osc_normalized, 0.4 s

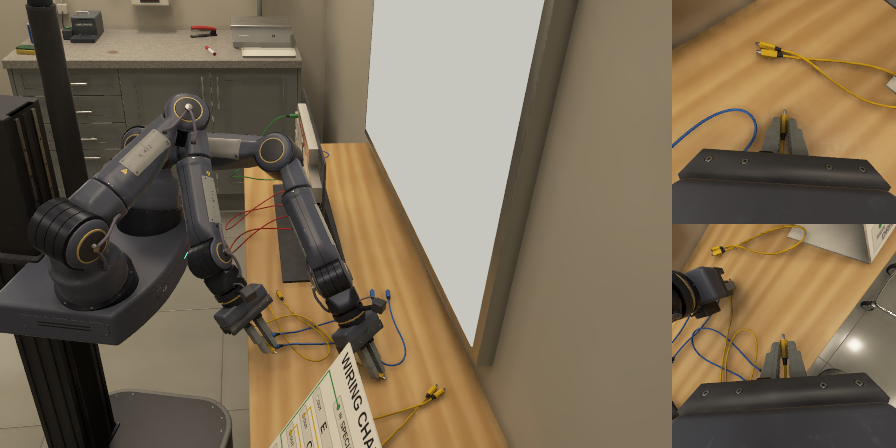R 425 -163 85, 53 -11 -84, -55 -80 -24, 11. L 656 -131 16, 49 -29 -82, -52 -85 -1, 11. Base. Camera 641 -1094 950, -8 86 -51, 99 11 4

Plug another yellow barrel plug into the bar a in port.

[0.055, 0.052, 0.075, -0.001, -0.005, -0.066, 1.00, -0.003, 0.000, 0.307, 0.000, 0.000, 0.000, 1.00, 0.000, 0.000, 0.000]
